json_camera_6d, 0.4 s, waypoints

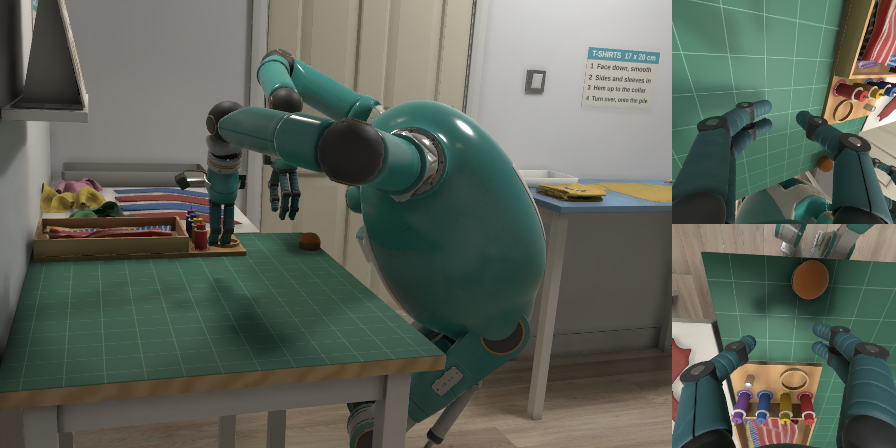R -124 -34 1612, -6 97 22, 41 22 -88, 63, tips 0 -41 146, 12 39 147, -12 40 147. L -226 14 1341, -19 80 57, -27 -60 75, 26, tips 0 22 145, 12 -21 146, -12 -21 146. Base. Camera 412, 6 -97 -22
{"right": {"position": [-0.124, -0.034, 1.612], "rotation": [0.909, -0.036, 0.415, 0.412, 0.221, -0.884], "gripper": 0.063, "thumb": [0.000, -0.041, 0.146], "index": [0.012, 0.039, 0.147], "middle": [-0.012, 0.040, 0.147]}, "left": {"position": [-0.226, 0.014, 1.341], "rotation": [-0.945, 0.013, -0.325, -0.268, -0.600, 0.754], "gripper": 0.026, "thumb": [0.000, 0.022, 0.145], "index": [0.012, -0.021, 0.146], "middle": [-0.012, -0.021, 0.146]}, "base": [0.000, 0.000, 0.000]}

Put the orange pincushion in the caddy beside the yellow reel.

{"right": {"position": [-0.067, -0.015, 1.606], "rotation": [0.880, -0.056, 0.473, 0.472, 0.221, -0.853], "gripper": 0.063, "thumb": [0.000, -0.040, 0.146], "index": [0.012, 0.040, 0.147], "middle": [-0.012, 0.041, 0.147]}, "left": {"position": [-0.226, 0.015, 1.341], "rotation": [-0.945, 0.013, -0.325, -0.268, -0.599, 0.754], "gripper": 0.026, "thumb": [0.000, 0.022, 0.145], "index": [0.012, -0.021, 0.146], "middle": [-0.012, -0.020, 0.146]}, "base": [0.000, 0.000, 0.000]}
